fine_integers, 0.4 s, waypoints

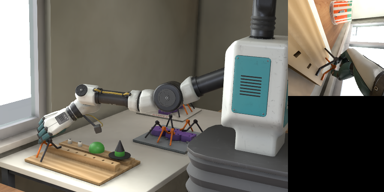R 750 -20 72, 70 -8 -71, 11 99 0, 6, tips 15 32 124, 15 62 125, 7 43 74, -10 40 66, -22 39 60. Base. Camera -299 1294 663, 43 -87 -24, -89 -45 3
74984,-2001,7189,1332,23522,-548,557,1478,3221,12447,1548,6218,12542,667,4338,7377,-985,4002,6618,-2162,3875,5966,0,0,0

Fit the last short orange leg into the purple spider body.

74948,-1954,8376,1334,23526,-552,53,1562,3996,12238,1630,5434,12346,665,4346,7231,-985,4001,6418,-2062,3875,5766,5,-9,0
